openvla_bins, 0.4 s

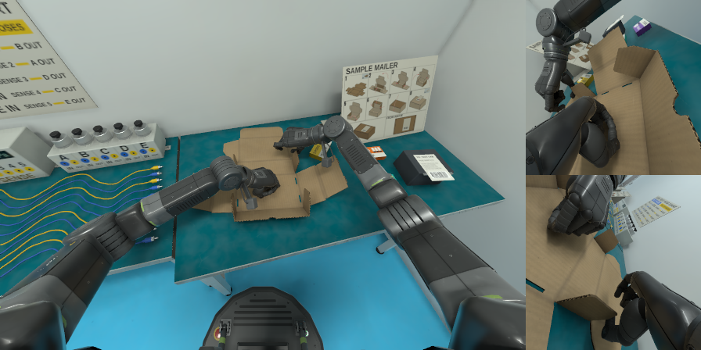R 91 -96 747, -17 22 96, -98 -17 -14, 17, tips 17 24 107, 17 70 108, 6 43 74, -10 40 66, -21 39 60. L 18 69 672, 8 57 82, -86 45 -23, 0, tips 17 -42 104, 19 -52 106, 7 -45 63, -10 -43 56, -22 -41 51. Base. Head 0 47. Camera 570, 0 -61 -79

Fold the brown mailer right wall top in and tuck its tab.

120 136 144 129 123 122 46 128 128 128 128 128 128 128 128 128 128 128 128 128 128 128 128 128 128 128 128 128 0 128 128 128 128 128 128 128 128 128 128 128 128 128 128 128 128 128 128 128 128
